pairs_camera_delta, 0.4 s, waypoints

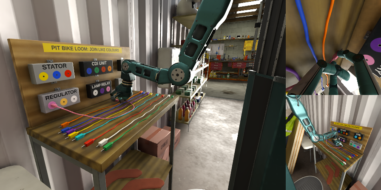R -150 33 852, -46 49 74, -29 -87 40, 32, tips 0 30 106, 18 11 153, -20 11 152. Base. Camera 267, -2 -96 -27

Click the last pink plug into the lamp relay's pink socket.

position x=+0 y=+1 z=+2 rotation rx=+0.3 ry=-3.2 rz=-1.5 grip=-1 thumb thumb_x=+0 thumb_y=+0 thumb_z=+1 index index_x=+0 index_y=+0 index_z=+0 middle middle_x=+0 middle_y=+0 middle_z=-1 | base forward=+0 left=+0 turn_left=+0.0
